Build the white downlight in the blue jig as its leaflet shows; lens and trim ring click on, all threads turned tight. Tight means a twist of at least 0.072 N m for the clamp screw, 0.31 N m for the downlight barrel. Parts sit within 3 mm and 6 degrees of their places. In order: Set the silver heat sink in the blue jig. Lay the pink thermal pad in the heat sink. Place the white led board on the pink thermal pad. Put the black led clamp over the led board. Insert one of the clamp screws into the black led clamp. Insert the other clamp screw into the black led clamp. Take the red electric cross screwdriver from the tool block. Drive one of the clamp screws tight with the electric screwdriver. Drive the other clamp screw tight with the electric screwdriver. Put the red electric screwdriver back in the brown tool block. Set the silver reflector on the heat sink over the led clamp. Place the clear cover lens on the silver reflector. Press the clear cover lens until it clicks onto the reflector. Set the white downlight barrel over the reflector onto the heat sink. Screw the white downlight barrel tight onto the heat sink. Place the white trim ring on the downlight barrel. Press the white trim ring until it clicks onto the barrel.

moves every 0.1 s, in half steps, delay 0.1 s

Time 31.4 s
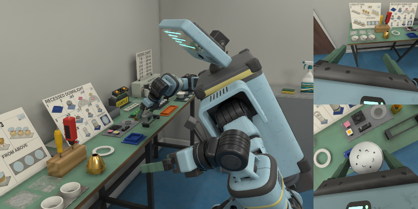C517 R474634625457584534562500579094e543599668 L495595419419538545555520581110e582637411

hold
R501514498500504500500
R501532498500506500500
R500552496500510500500
R500564496500514500500
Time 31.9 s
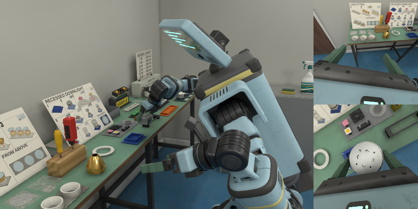C517 R474639625459584535564500577094e542601667 L495595419419538545555520581110e582637411

R500558496500514500500
R500540496499510502500
R501518498
hold
hold
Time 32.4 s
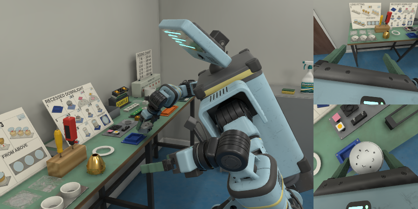C517 R474650624461584538571500571094e541607665 L495595419419538545555520581110e582637411

hold
hold
R484500491
R468504484
R455506479503498499500
R449506477
